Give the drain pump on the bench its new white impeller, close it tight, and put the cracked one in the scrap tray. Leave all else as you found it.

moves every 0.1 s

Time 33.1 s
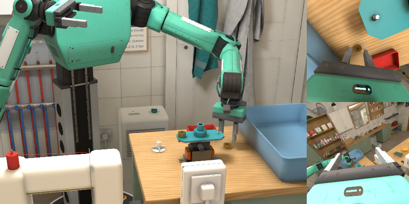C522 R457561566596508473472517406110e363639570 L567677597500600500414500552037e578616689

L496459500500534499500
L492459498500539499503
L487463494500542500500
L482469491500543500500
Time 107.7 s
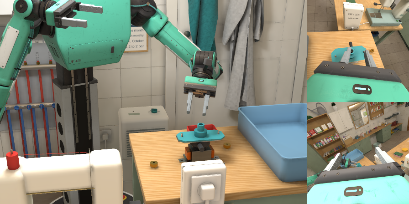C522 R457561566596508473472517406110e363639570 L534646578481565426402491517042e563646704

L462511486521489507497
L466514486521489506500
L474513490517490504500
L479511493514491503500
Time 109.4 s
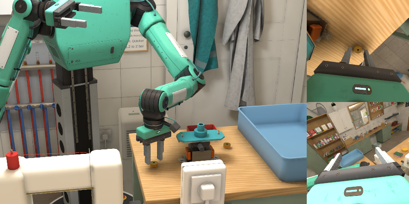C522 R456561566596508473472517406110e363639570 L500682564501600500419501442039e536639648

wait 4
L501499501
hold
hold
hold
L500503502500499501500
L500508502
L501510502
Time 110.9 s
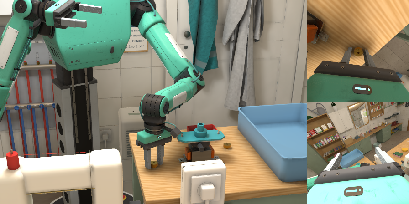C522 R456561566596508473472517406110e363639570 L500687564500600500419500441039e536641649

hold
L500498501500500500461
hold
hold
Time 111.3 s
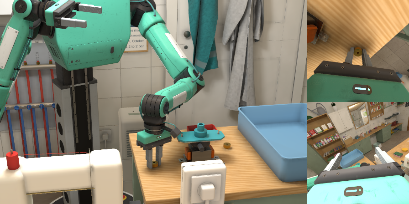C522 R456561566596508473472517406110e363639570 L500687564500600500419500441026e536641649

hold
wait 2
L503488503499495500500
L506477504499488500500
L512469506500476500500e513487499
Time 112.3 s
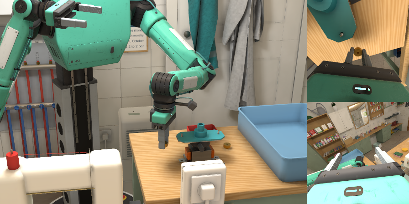C522 R456561566596508473472517406110e363639570 L509668567500600499472499404025e548630651

L519472510501458501500e525470504
L521472510500459501500e522474506
L522475510500463501500e521475507
L521484510501470500500e516484508
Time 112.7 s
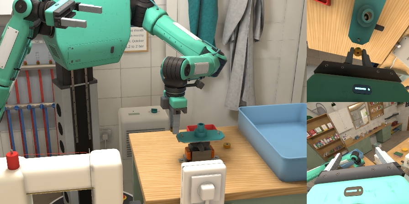C522 R456561566596508473472517406110e363639570 L518657571500600499531499405025e559619654

L518494508501478500500e509495508
L510505505500486500500
L504511503500491500500
L501509502500495500500
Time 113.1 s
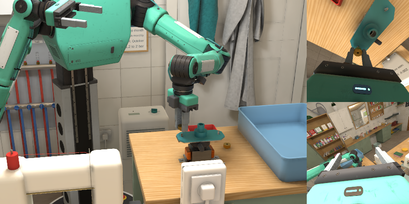C522 R457561566596508473472517406110e363639570 L524658573500600500554500416025e561619657

hold
hold
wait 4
L500500501
L500502501
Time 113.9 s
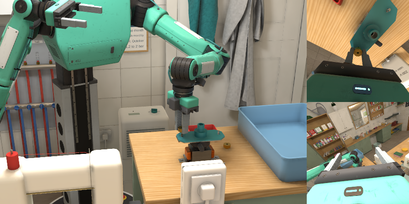C522 R456561566596508473472517406110e363639570 L524659573500600500555500417025e561619657

L500504501
L500505501
L500505502
L500505502
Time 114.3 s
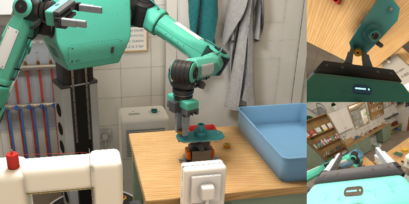C522 R456561566596508473472517406110e363639570 L524662573500600500555500417025e561620657

L500504501
L500502501
hold
hold
L500500501500523501500
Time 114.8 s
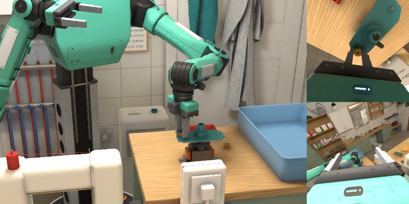C522 R456561566596508473472517406110e363639570 L524663573500600500555500417025e561621658

L500500501500546500500
L500500501499554500500
L500500501499555500500
L500500501499556500500
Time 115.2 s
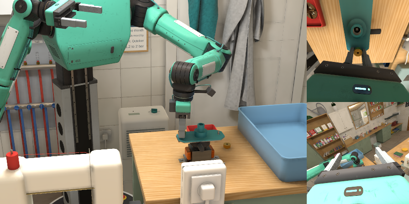C522 R456561566596508473472517406110e363639570 L524663573499600500493500400025e563616657

L500500501499555500500
L500500501499556499500
L500500500499556499500
L500500500499555500500
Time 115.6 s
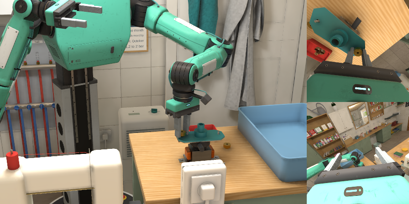C522 R457561566596508473472517406110e363639570 L524663573500600502415501447025e564611656

L500500500499555500500
L501500500499556500500
L500500500499555500500
L500500500499555500500
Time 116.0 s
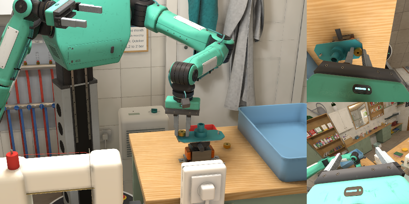C522 R456561566596508473472517406110e363639570 L524663573501600502404500527025e565607656

L500500500499555501500
L500499500499556500500
L500499500499555500500
L500499500499556500500
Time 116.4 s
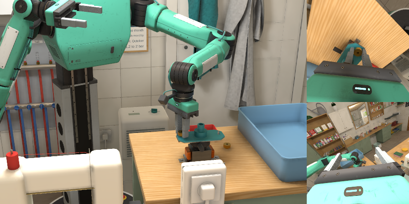C522 R456561566596508473472517406110e363639570 L524663573501600501446500584025e566603655

L500499500499556500500
L500499500499555500500
L500499500499554500500
L500499500499555500500
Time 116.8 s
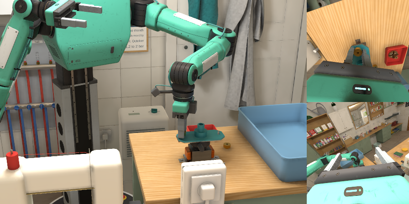C522 R456561566596508473472517406110e363639570 L524663573501600500536499593025e567600655

L500499500499555500500
L500499500499556500500
L500499500499555500500
L501499500499555501500
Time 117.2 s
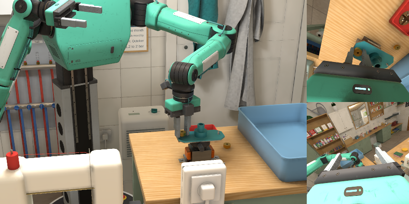C522 R456561566596508473472517406110e363639570 L524663573501600500593499536025e567598655

L501499500499551501500
L501499500499531500500
L501499500499512500500
hold
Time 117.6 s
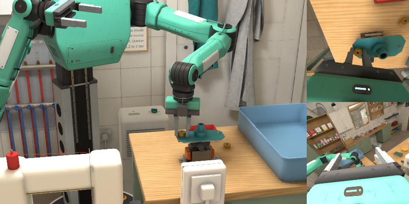C522 R456561566596508473472517406110e363639570 L524663573500600500599500488025e567597655

hold
L500499501500500500500
hold
hold
hold
L500499501500500500500
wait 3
L500499501500496500510
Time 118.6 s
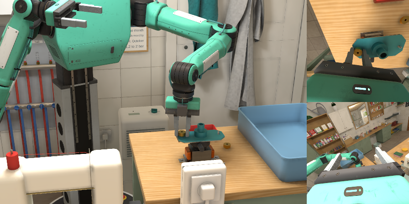C522 R456561566596508473472517406110e363639570 L524663573500600500599500487027e567597655

L501499501499476500500
L501499501499456500500
L501500501500447500500
L500499501500445500500
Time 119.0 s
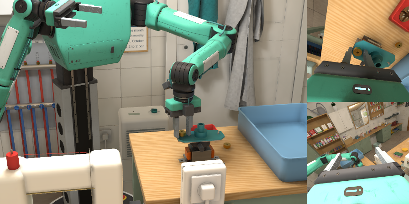C522 R457561566596508473472517406110e363639570 L525663573500600499592500540035e567598655

L500499501500445500500
L500499501500446501500
L500499501500445501500
L500499502500445500500
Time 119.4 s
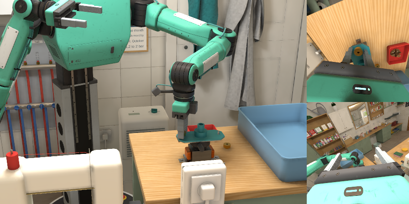C522 R456561566596508473472517406110e363639570 L525663573501600500522500598035e567601656

L499499502500446500500
L499499501500445501500
L500499501500446501500
L500500502501445500500
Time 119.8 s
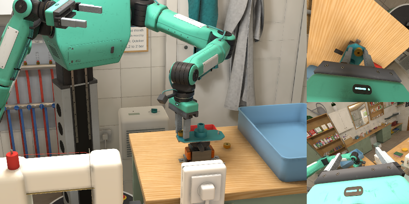C522 R456561566596508473472517406110e363639570 L524663573500600500444500583035e566604656

L500499501500445500500
L500499501500445500500
L500499502500445500500
L499499502500446500500
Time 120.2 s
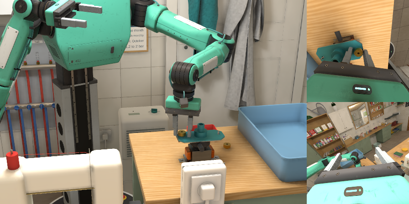C522 R456561566596508473472517406110e363639570 L524663573500600501403500524035e566607656

L499499501500446500500
L500500501500445501500
L500500501500445501500
L500499502501445500500
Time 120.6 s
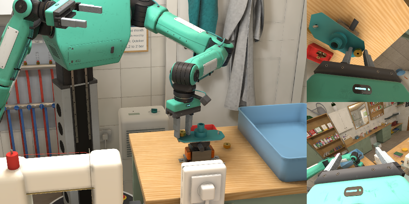C522 R456561566596508473472517406110e363639570 L524663573499600501422500437035e565611657

L500499502501445500500
L500499501500446500500
L500499501500446500500
L500499501500449500500
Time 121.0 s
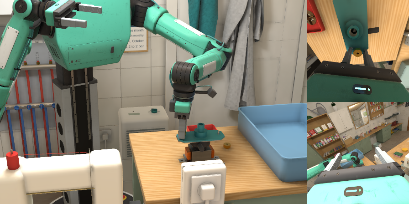C522 R456561566596508473472517406110e363639570 L524663573499600500494500400035e563615657

L500499501500468500500
hold
L500499501500499500500
hold
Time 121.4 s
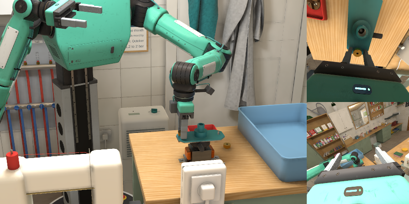C522 R456561566596508473472517406110e363639570 L524663573499600500512500401035e563617658

L500499501500504500465
L500499501500523500500
L499499502500544500500
L500499501499553500500
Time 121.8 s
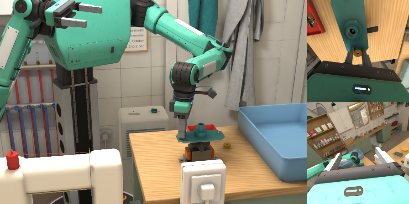C522 R457561566596508473472517406110e363639570 L524663573499600501468501405025e563615657

L500499501499555500500
L500499501499556500500
L500499502499556500500
L500499502499554500500
